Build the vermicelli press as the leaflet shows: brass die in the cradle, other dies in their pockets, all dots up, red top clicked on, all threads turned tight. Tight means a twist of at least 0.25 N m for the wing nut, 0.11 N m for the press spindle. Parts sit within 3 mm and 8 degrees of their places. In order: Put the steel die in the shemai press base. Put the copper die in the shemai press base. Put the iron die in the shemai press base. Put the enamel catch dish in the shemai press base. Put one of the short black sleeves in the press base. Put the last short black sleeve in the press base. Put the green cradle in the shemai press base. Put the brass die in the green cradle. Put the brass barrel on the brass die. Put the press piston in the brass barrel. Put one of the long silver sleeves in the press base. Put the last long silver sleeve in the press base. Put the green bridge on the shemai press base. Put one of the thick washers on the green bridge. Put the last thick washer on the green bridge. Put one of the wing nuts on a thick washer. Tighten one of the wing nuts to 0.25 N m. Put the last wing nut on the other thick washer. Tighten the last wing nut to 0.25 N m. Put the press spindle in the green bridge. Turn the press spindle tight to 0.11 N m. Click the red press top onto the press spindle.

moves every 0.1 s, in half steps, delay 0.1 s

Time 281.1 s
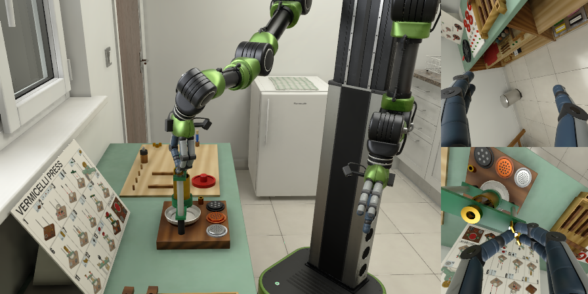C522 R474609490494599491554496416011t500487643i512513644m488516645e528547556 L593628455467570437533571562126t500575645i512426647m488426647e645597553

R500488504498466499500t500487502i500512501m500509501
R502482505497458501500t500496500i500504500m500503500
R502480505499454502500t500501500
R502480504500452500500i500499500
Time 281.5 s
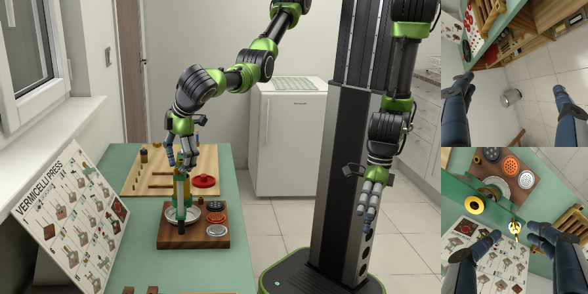C522 R474607490497599489570495429042t500470646i512529647m488528647e530552559 L592628455467570437533571562126t500575645i512426647m488426647e645597554

R500478504500454500500
R493462517500466500500
R485446535500480500500
R472454569501496498500
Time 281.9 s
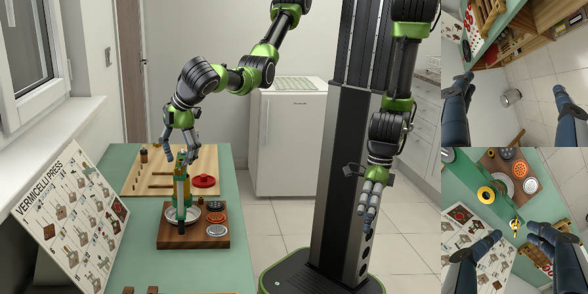C522 R474603491499599489585495448040t500471646i512528647m488528646e531558562 L593628455467570437533571562126t500575645i512426647m488426647e645597554

R460474599501508498500
R451504619503516499500
R449520627503518499500
R449534627503518499500
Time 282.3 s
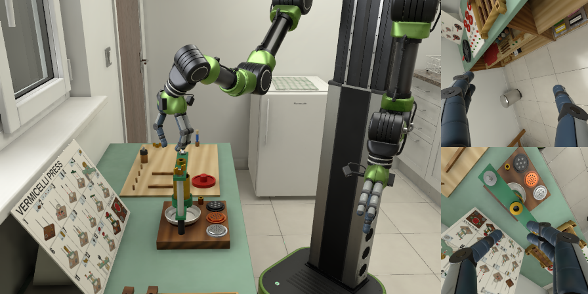C522 R467599507499599490583495444040t500471646i512528647m488528646e529565570 L593628455466570437533571562126t500575645i512426647m488426647e645597554

R450538628503518499500
R455540628503518499500
R459540629503518499500
R463540631501518498500
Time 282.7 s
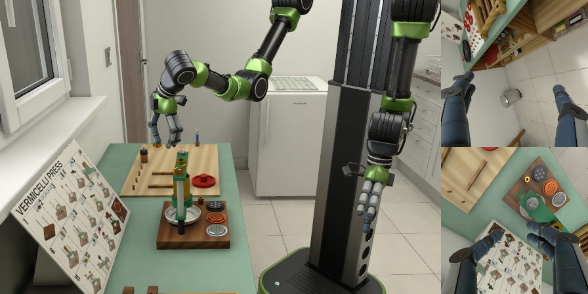C522 R459606528499600491577495436040t500471646i512528647m488528646e528574582 L592628455467570437533571562126t500575645i512426647m488426647e645597553

R465540632501516498500
R467540631503516499500
R470542630503516499500
R474542632503518499500
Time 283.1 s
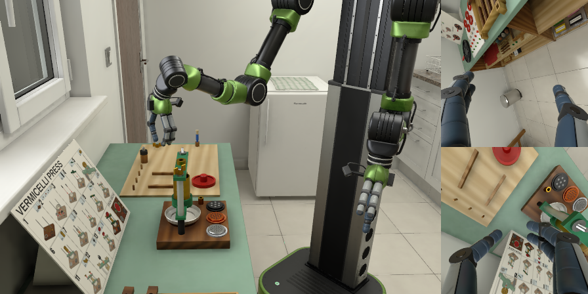C522 R453613550499600491570495429040t500471646i512528647m488528646e528581595 L592628455467570437533571562126t500575645i512426647m488426647e645597553

R475540633501518498500
R475540633503518499500
R475540633504518498500
R476540631504518498500
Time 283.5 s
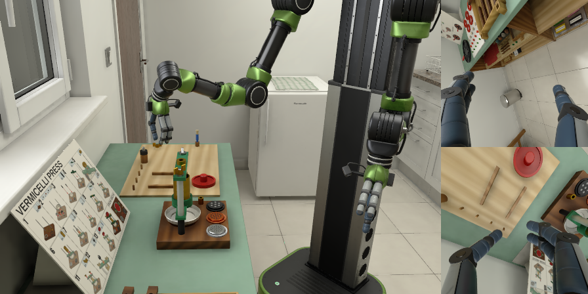C522 R448620573499600492562495422040t500471646i512528647m488528646e530586605 L592628455467570437533571562126t500575645i512426647m488426647e645597553

R476540631501518498500
R476540631501518498500
R475540633503518499500
R476540631503516499500
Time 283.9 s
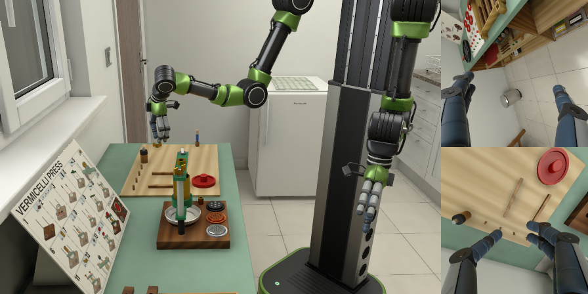C522 R444627595500600493553494415040t500471646i512528647m488528646e532588614 L592628455467570437533571562126t500575645i512426647m488426647e645597553

R476540631503516499500
R476540631503518499500
R476540631503518499500
R475540633503518499500
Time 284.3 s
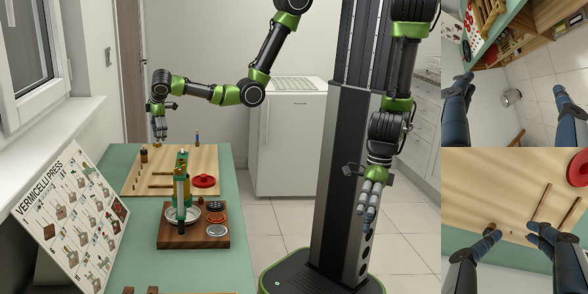C522 R439634617501600494544494410040t500471646i512528647m488528646e531589621 L592628455467570437533571562126t500575645i512426647m488426647e645597553

R476540631501518498500
R476540631501518498500
R476538631502518501500
R476540631502516501500
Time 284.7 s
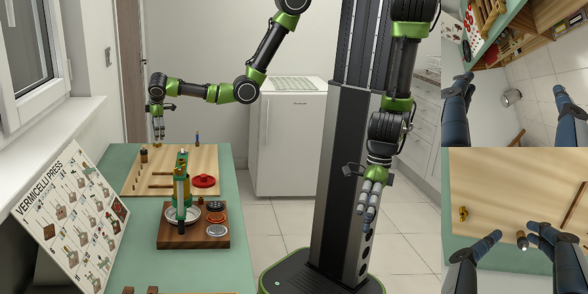C522 R435641640501600494534494406040t500471646i512528647m488528646e527588628 L592628455467570437533571562126t500575645i512426647m488426647e645597553

R477544630503516499500
R478548621501516498500
R481550611503516499500
R488546583502512501500
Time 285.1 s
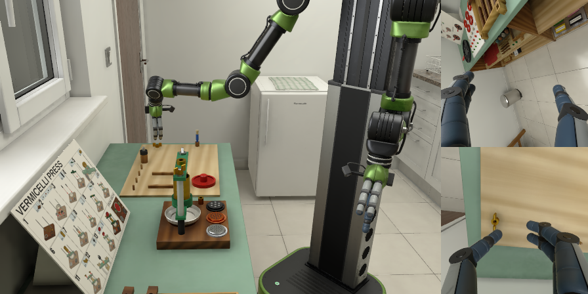C522 R431649661502600494525494403040t500471646i512528647m488528646e520584635 L592628455467570437533571562126t500575645i512426647m488426647e645597553

R493538553
R499522527
hold
hold
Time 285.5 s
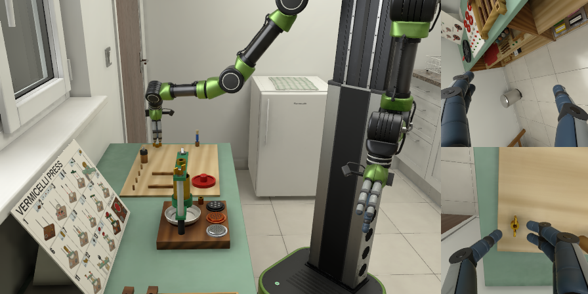C522 R429656671501600495521495402040t500471646i512528647m488528646e515580640 L592628455467570437533571562126t500575645i512426647m488426647e645597553

hold
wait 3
R504498498
hold
hold
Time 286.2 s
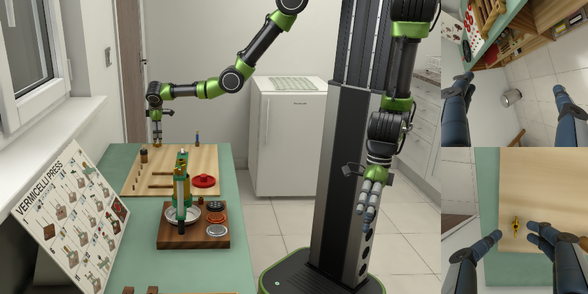C522 R429656671501600495521495402040t500471646i512528647m488528646e515580640 L592628455467570437533571562126t500575645i512426647m488426647e645597553

hold
R503498499
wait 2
R503506499t500506500i500495500m500495500
R501516498
R501526498t500506500i500495500m500495500
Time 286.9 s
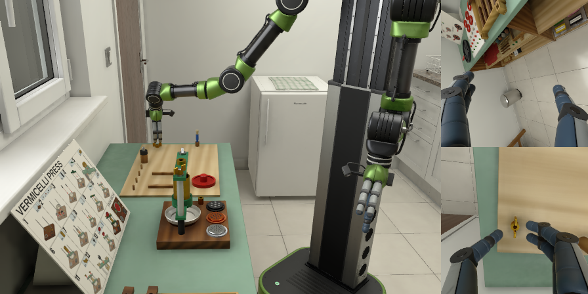C522 R429657670501600495521495402035t500474646i512526647m488526646e515580640 L592628455467570437533571562126t500575645i512426647m488426647e645597553

R501528498t500506500i500495500m500495500
R503528499t500506500i500495500m500495500
R501522498t500506500i500495500m500495500
R503514499t500506500i500495500m500495500
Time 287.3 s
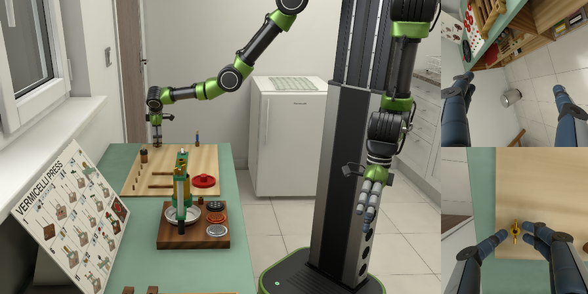C522 R429662670501600495521495402022t500481646i512520647m488520646e513579640 L592628455467570437533571562126t500575645i512426647m488426647e645597553

Rt500506500i500495500m500495500
Rt500506500i500495500m500495500
Rt500506500i500495500m500495500
Rt500501500i500499500m500499500
